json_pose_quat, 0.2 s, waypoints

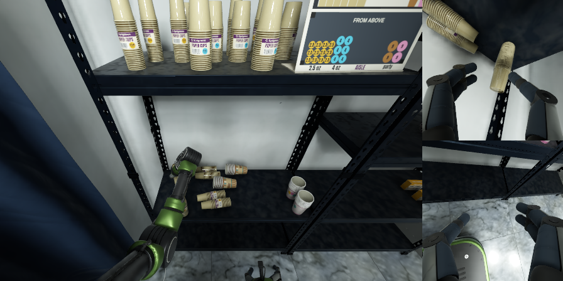R 308 -218 594, 59 -32 -74, -10 -94 32, 81, tips 0 -50 145, 12 48 147, -12 48 147. L 730 168 731, 56 9 -83, -49 84 -24, 55, tips 0 37 145, 12 -35 147, -12 -35 147. Base. Head 0 38. Camera 119 -1 1437, 79 0 -62, 0 -100 0
{"right": {"position": [0.308, -0.218, 0.594], "rotation": [0.172, 0.933, 0.003, 0.318], "gripper": 0.081, "thumb": [0.000, -0.050, 0.145], "index": [0.012, 0.048, 0.147], "middle": [-0.012, 0.048, 0.147]}, "left": {"position": [0.730, 0.168, 0.731], "rotation": [0.292, -0.282, 0.913, -0.043], "gripper": 0.055, "thumb": [0.000, 0.037, 0.145], "index": [0.012, -0.035, 0.147], "middle": [-0.012, -0.035, 0.147]}, "base": [0.000, 0.000, 0.000], "head": [-0.001, 0.663]}

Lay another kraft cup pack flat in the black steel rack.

{"right": {"thumb": [0.000, -0.049, 0.145]}, "left": {"position": [0.734, 0.165, 0.732], "rotation": [0.313, -0.369, 0.871, -0.082], "middle": [-0.012, -0.036, 0.147]}}
